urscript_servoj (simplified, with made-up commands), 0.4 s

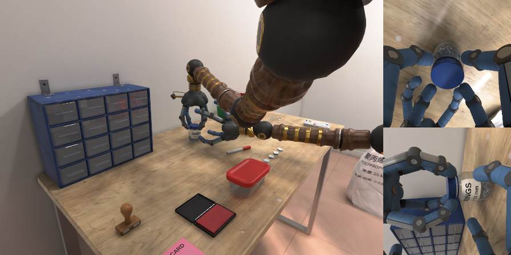R joints 15 47 -80 75 23 -3 -111, 814 283 94, 54 83 -11, -63 32 -70, 189, tips 0 -141 158, 67 -1 179, -1 67 179, -140 0 160. L joints -12 57 39 64 -34 -110 -173, 848 337 88, 0 0 -100, 85 53 0, 66, tips 0 43 178, 41 0 177, -2 -42 178, -42 1 178. Torso joints 380. Camera -226 410 457, 94 -5 -34, -5 -100 1
right: servoj([0.2537, 0.8250, -1.4030, 1.3102, 0.3935, -0.0502, -1.9380])
right: rq_move(9)
right: set_thumb([0.000, -0.141, 0.158])
right: set_index([0.067, -0.001, 0.179])
right: set_middle([-0.001, 0.067, 0.179])
right: set_ring([-0.140, 0.000, 0.160])
left: servoj([-0.2013, 0.9982, 0.6757, 1.1153, -0.5917, -1.9259, -3.0222])
left: rq_move(169)
left: set_thumb([0.000, 0.043, 0.178])
left: set_index([0.041, 0.000, 0.177])
left: set_middle([-0.002, -0.042, 0.178])
left: set_ring([-0.042, 0.001, 0.178])
set_torso([0.380])

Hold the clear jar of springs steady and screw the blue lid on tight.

right: servoj([0.3737, 0.8245, -1.4562, 1.4482, 0.5065, -0.1065, -2.0447])
right: rq_move(8)
right: set_index([0.067, 0.000, 0.179])
right: set_middle([0.000, 0.067, 0.179])
left: servoj([-0.2148, 1.0093, 0.6614, 1.2025, -0.5933, -1.9723, -3.0205])
left: rq_move(156)
left: set_thumb([0.000, 0.048, 0.179])
left: set_index([0.048, 0.000, 0.178])
left: set_middle([-0.001, -0.048, 0.178])
left: set_ring([-0.049, 0.001, 0.178])
set_torso([0.379])
